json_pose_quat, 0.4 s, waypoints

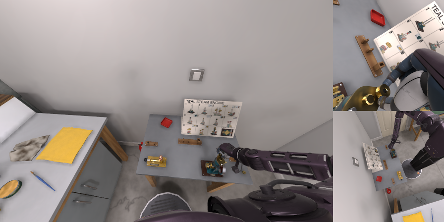R 305 -356 192, 0 -1 -100, 96 27 0, 5, tips 9 27 103, 14 52 105, 6 38 53, -8 35 48, -18 35 43. Base. Camera 128 -17 828, 65 -11 -75, -17 -99 0
{"arm": {"position": [0.305, -0.356, 0.192], "rotation": [0.003, 0.604, 0.797, -0.001], "gripper": 0.005, "thumb": [0.009, 0.027, 0.103], "index": [0.014, 0.052, 0.105], "middle": [0.006, 0.038, 0.053], "ring": [-0.008, 0.035, 0.048], "little": [-0.018, 0.035, 0.043]}, "base": [0.000, 0.000, 0.000]}

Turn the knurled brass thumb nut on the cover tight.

{"arm": {"position": [0.304, -0.356, 0.193], "thumb": [0.009, 0.026, 0.103], "index": [0.014, 0.053, 0.105], "little": [-0.018, 0.034, 0.044]}}
